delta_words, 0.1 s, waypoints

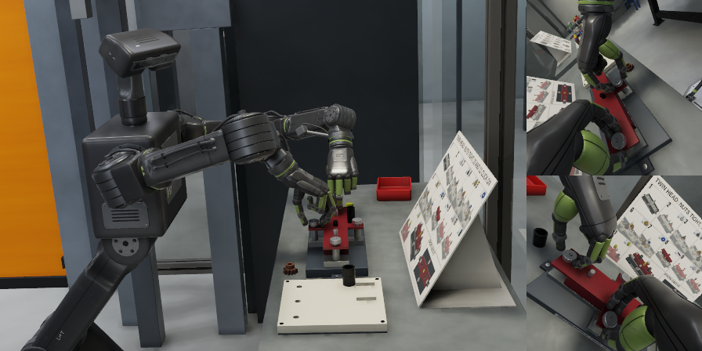R 79 615 1694, 0 100 0, 100 0 -5, 26, tips 13 25 124, 24 66 125, 6 67 125, -10 41 58, -22 41 52. L 144 615 1814, -1 100 2, 11 -2 99, 25, tips 15 -27 124, 23 -68 125, 6 -66 124, -9 -42 56, -22 -42 51. Base. Camera 703, -2 28 96, 100 7 0

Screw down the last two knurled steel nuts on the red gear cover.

R left 1 down 2 near 1 ccw 25t501500500i500501500m500500500r500499505l500499503 L left 1 near 1 ccw 25 close 1t500500500i499500501m500499500r500501502l500502502 B500500500
